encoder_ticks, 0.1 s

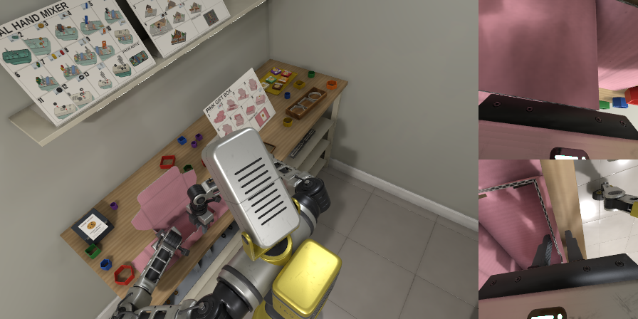R joints 64 22 -79 96 69 -85 -18, 418 -16 51, 0 15 -99, -100 1 0, 26. L joints 60 35 -86 100 25 -68 76, 527 119 22, 62 -1 -78, 2 100 0, 3. Torso joints 462. Base. Camera -174 271 1133, 49 -46 -74, -76 -65 -10
2780,2293,1154,3136,2838,1077,1840,26,2728,2444,1065,3190,2336,1272,2918,3,462,0,0,2048

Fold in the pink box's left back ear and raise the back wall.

2807,2352,1205,3182,2897,1049,1818,26,2722,2435,1059,3172,2340,1281,2915,0,462,0,0,2048
